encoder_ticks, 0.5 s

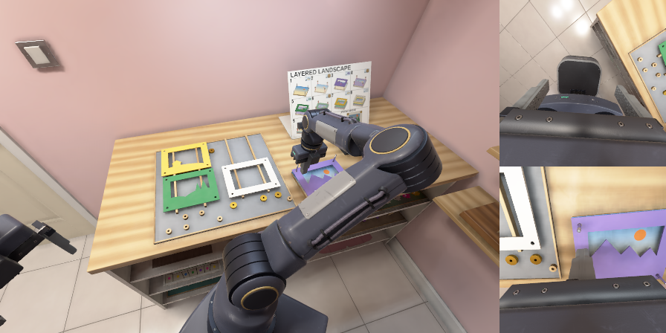R joints -37 -40 -98 93 -52 66 -8, 54 -646 78, 0 0 -100, -72 -70 0, 0. L joints -47 25 -5 86 -13 83 45, 377 -12 292, 0 0 -100, 0 -100 0, 110. Torso joints 479. Base. Head -64 48. Camera 5 -73 692, 29 -61 -74, -90 -43 0
1626,1591,935,3105,1454,2801,1956,0,1516,2332,1991,3027,1903,2991,2561,110,479,0,0,2048,1314,2591

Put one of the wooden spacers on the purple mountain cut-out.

1691,1657,1014,3157,1510,2813,1980,27,1516,2332,1991,3027,1903,2991,2561,110,479,0,0,2048,1316,2592
